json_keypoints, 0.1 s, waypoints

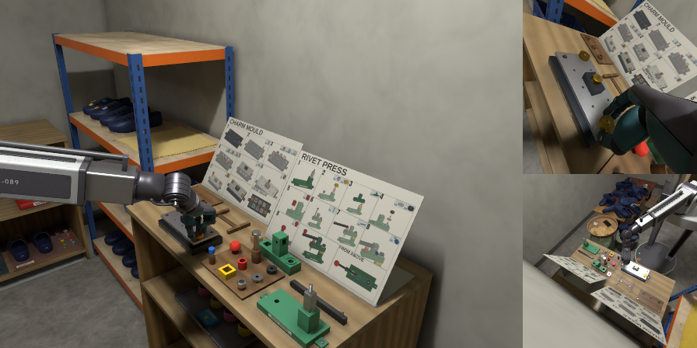R 650 -118 59, 0 0 -100, 80 60 0, 29, tips 15 26 122, 24 69 123, 6 71 123, -9 31 78, -19 32 71. Base. Camera 252 -1070 704, 50 76 -40, 84 -55 1
{"arm": {"points": [649.5, -118.4, 179.0, 630.1, -132.7, 58.9, 669.5, -103.4, 59.0], "thumb": [15.4, 25.7, 121.8], "index": [24.2, 68.9, 123.3], "middle": [5.9, 70.6, 122.9], "ring": [-8.6, 31.5, 78.4], "little": [-18.6, 32.2, 70.8]}, "base": [0.0, 0.0, 0.000]}

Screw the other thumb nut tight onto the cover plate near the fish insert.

{"arm": {"points": [649.5, -118.5, 178.9, 632.3, -130.8, 58.8, 667.1, -105.5, 58.9], "thumb": [14.5, 31.7, 121.8], "index": [24.0, 67.9, 123.1], "middle": [5.9, 70.7, 122.9], "ring": [-8.6, 31.2, 77.5], "little": [-18.3, 32.3, 71.1]}, "base": [-0.4, 0.1, 0.000]}
